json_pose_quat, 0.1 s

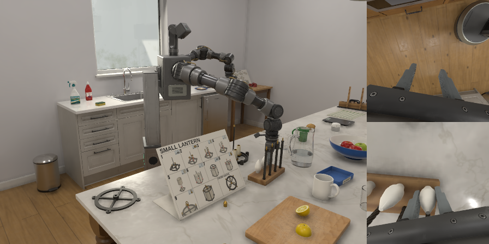R 494 -580 51, 0 0 -100, 58 81 0, 31. L 589 402 271, 0 0 -100, -99 -13 0, 50. Base. Camera -242 -1911 683, 18 95 -27, 98 -18 0
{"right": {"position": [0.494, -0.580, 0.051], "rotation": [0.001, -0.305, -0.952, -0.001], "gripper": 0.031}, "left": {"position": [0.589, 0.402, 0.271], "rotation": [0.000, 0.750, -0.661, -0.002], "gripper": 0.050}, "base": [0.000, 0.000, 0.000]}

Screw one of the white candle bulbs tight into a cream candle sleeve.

{"right": {"position": [0.494, -0.580, 0.058], "rotation": [0.000, -0.305, -0.952, -0.001], "gripper": 0.021}}
